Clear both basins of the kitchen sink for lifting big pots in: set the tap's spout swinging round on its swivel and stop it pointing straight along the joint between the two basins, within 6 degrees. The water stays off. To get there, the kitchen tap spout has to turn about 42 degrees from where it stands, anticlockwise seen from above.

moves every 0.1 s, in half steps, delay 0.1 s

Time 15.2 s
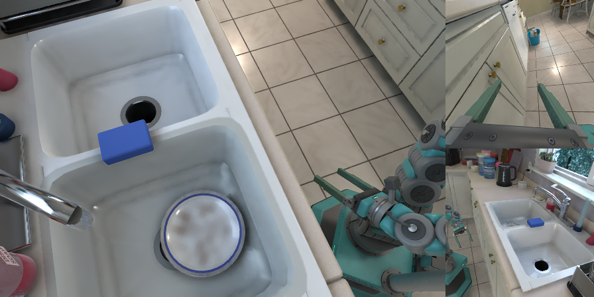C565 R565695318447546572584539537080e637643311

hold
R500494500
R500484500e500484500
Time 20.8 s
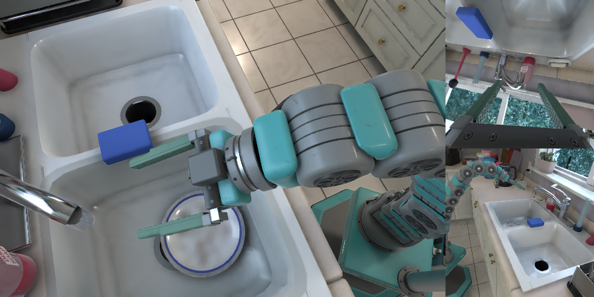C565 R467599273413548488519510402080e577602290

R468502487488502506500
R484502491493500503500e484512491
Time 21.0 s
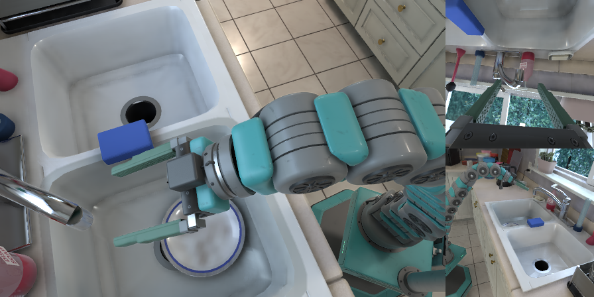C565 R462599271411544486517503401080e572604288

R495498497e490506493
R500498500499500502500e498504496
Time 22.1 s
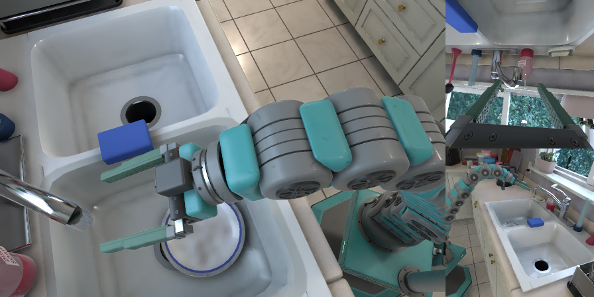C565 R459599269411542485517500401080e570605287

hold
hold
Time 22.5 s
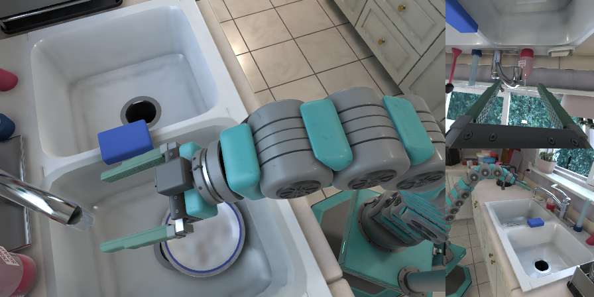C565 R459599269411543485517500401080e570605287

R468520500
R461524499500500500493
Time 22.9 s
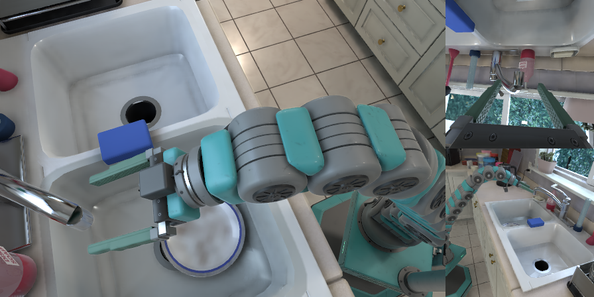C565 R453603269411543485517500401080e564609285

R465518497499500502460
R471514496500500503460
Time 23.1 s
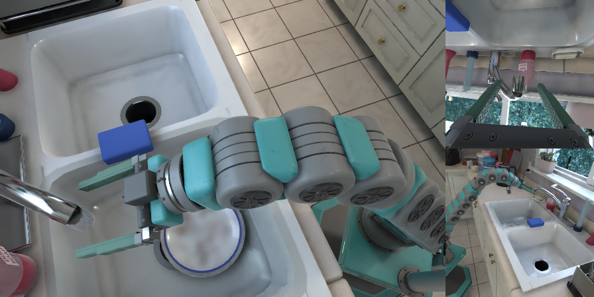C565 R448606268411543485517500401077e559613281

R482504497500500503460
R491502499500500500463
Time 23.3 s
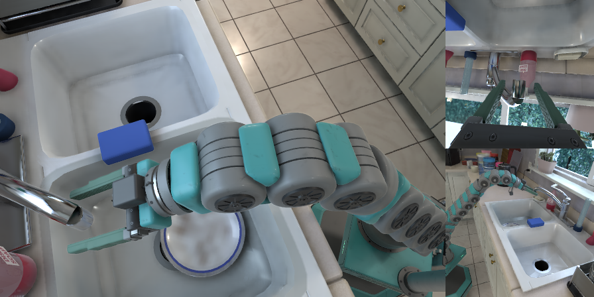C565 R444608268411543485517500401059e555615280

R497500500
R498500499
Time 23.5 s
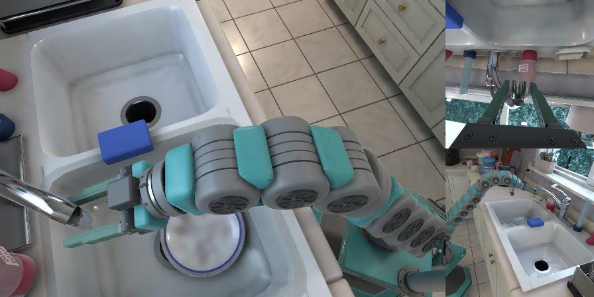C565 R443608268411543485517500401041e553617279

hold
hold
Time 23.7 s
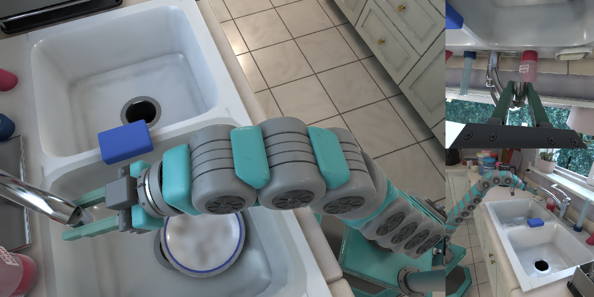C565 R442609268411543485517500401028e552617279

R505496503
R508496513499500502492
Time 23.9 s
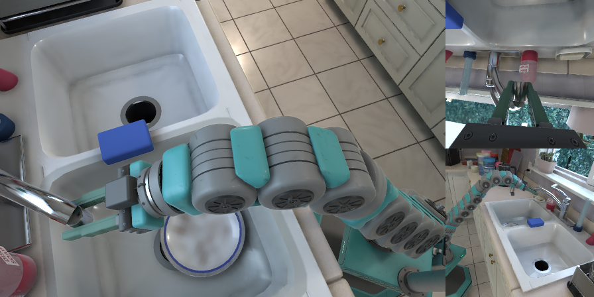C565 R442609268411543485517500401028e552617278

R514496529499502502500
R519496543
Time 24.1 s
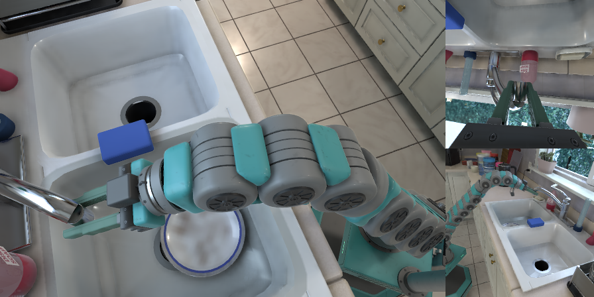C565 R443609269411542485517500401028e554616280

R519496556500502500500
R517496562500502500500
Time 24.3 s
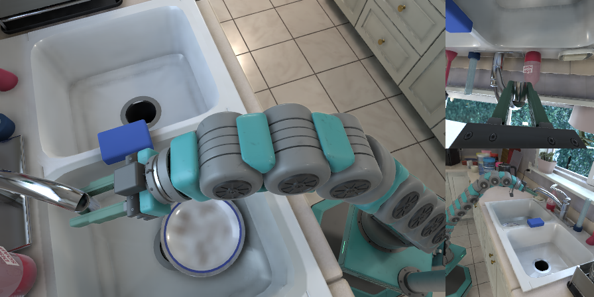C565 R445609274411542485517500401028e557614284

R514496566500506500500e512494535
R508496567
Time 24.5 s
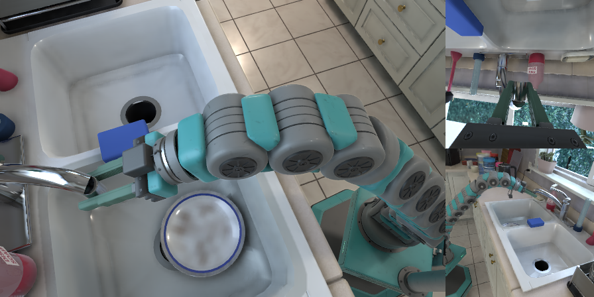C565 R446609280411542485517500401028e560613290

R504496567500506500500
R501496567500506500504
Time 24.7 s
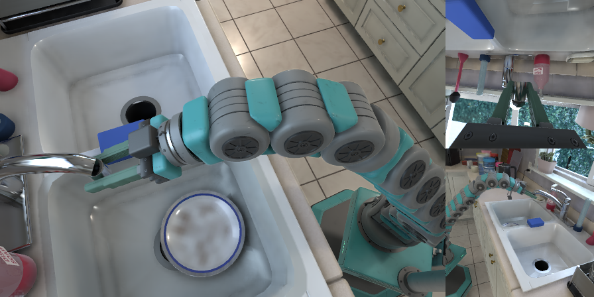C565 R447609287411543486515500401028e561613294

R496496564500504500492
R492498566500506500500
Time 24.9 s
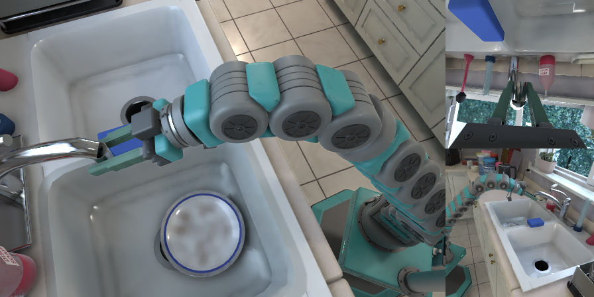C565 R447609293411543486515500401028e560613297

R490498559
R489498556
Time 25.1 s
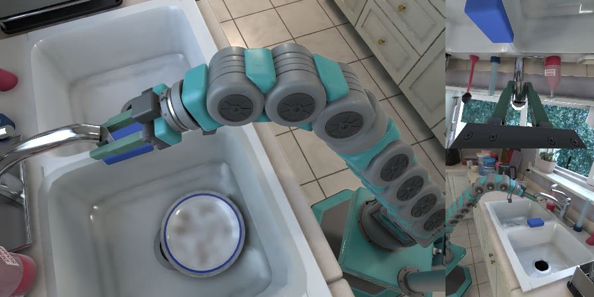C565 R446609300411543488513500401028e557615298

R490498545499504502500
R492498536
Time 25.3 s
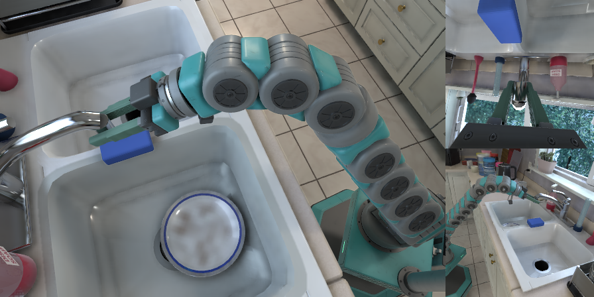C565 R445609305410543489513500401028e554616300

R495498524
R497498518
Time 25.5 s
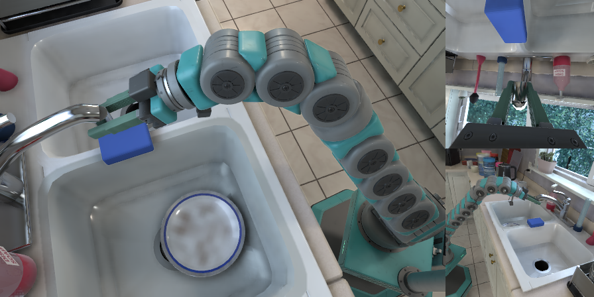C565 R444609308410542488513500401028e553617302

hold
R500498507500504500500
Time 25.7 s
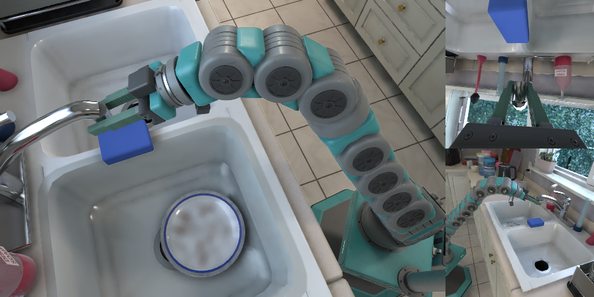C565 R443609309410542488513500401028e552617304

hold
hold
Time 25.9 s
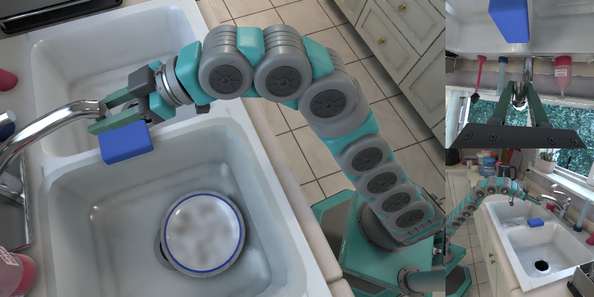C565 R443609309410542488513500401028e552617304

R502498504500504500540
R504496505500504500540
R504496505500504500540
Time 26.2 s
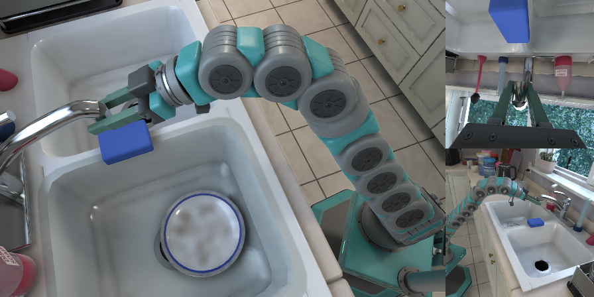C565 R443609309410542488513500401028e552617304

R504496505500504500540
R506496499500502500540
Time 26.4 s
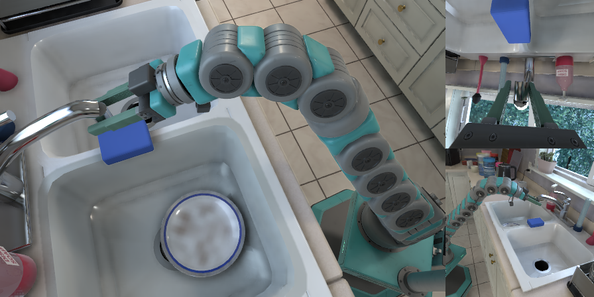C565 R444609310410542489512500401042e552617304

R507496500500500500534
R512494504e519486511
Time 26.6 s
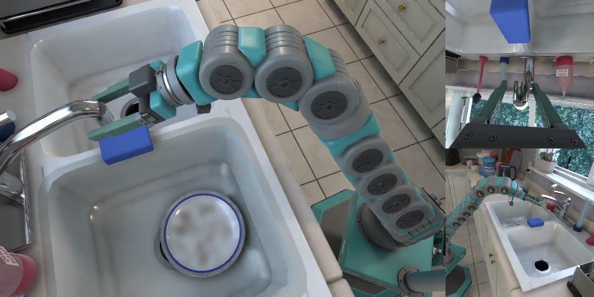C565 R444609310410543490511500401060e552617303

R522490503e540474519
R544484504
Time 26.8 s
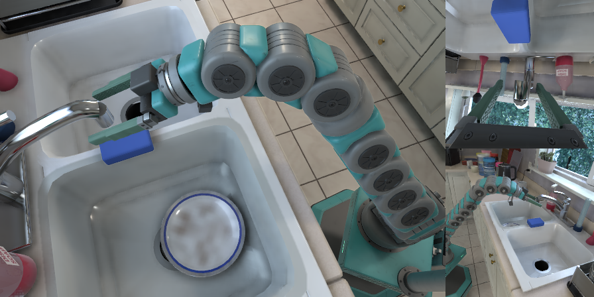C565 R445608310410543490511500401078e554616304

R560474509
R575472512
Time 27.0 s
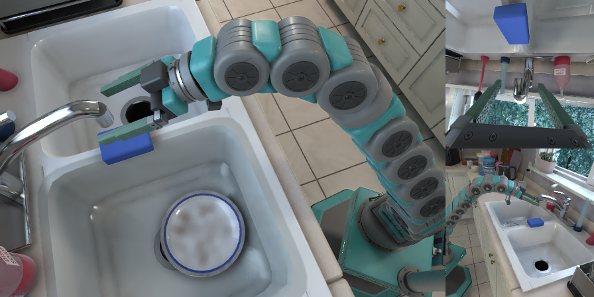C565 R450606310410542490511500401080e560612307

R581472511
R576472510
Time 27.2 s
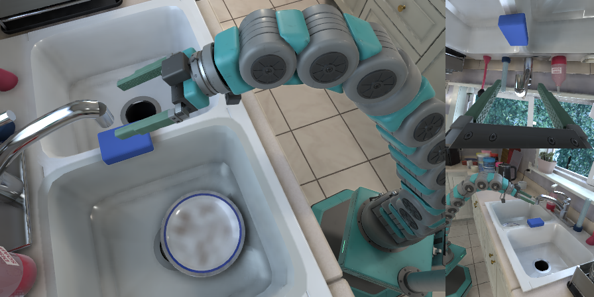C565 R458603312410542490511500401080e570607311

R566476508
R547482506
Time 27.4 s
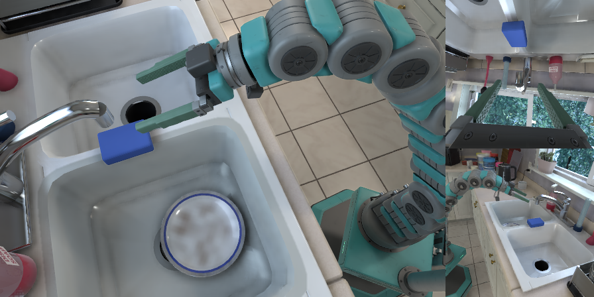C565 R466601312410542490511500401080e579604315

R531486505
R513496502
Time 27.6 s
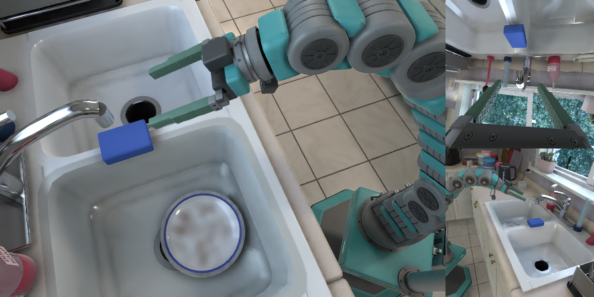C565 R471598313410542490511500401080e584602316

hold
hold
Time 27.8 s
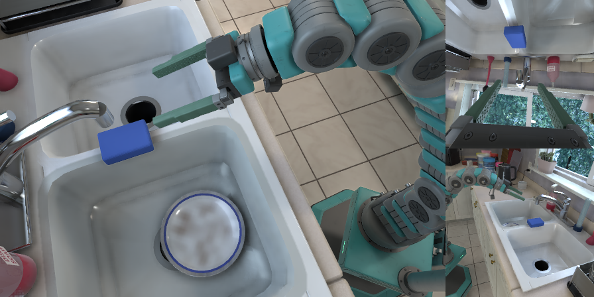C565 R471598313410542490511500401080e585602317

hold
hold
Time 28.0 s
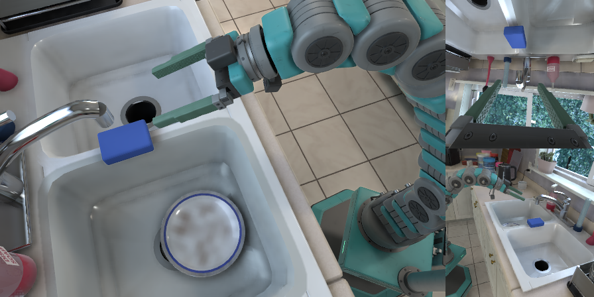C565 R471598313410543490511500401080e585602317

hold
hold
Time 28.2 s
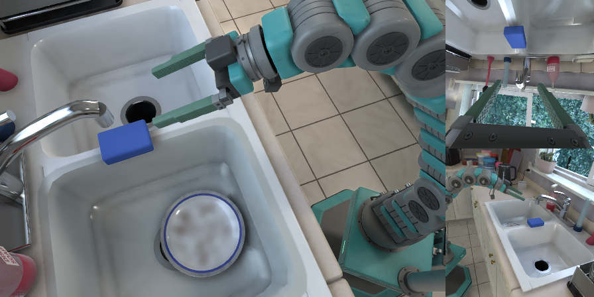C565 R471598313410543490511500401080e585602316

hold
hold
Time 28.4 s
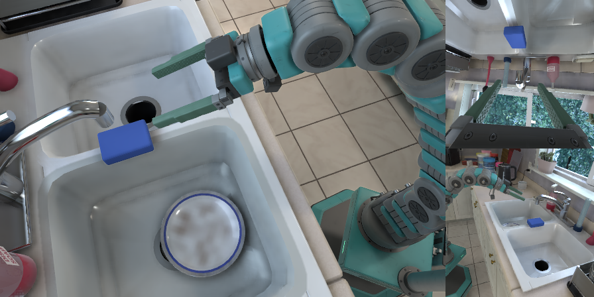C565 R471599313410543490511500401080e585602316

hold
hold
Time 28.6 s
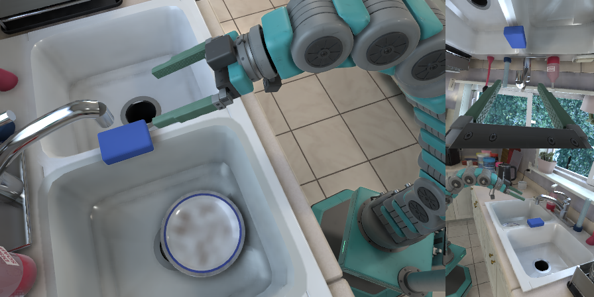C565 R471598313410543490511500401080e585602316

done
